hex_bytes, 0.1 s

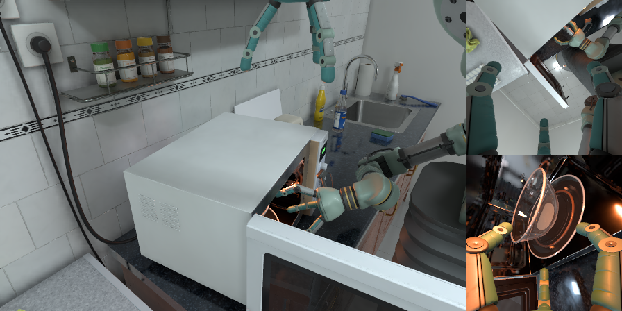R 140 522 660, -90 40 17, 39 92 -8, 113, tips 0 -65 147, 56 32 147, -56 32 147. L 101 92 500, 0 100 0, 63 0 78, 142, tips 0 82 147, 71 -41 147, -71 -41 147. Camera 675, -1 46 89, 100 2 0

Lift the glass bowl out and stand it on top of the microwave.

8037FE8087F281580D336800800800800800800800800800800800800800800800000800800800800800800800800800
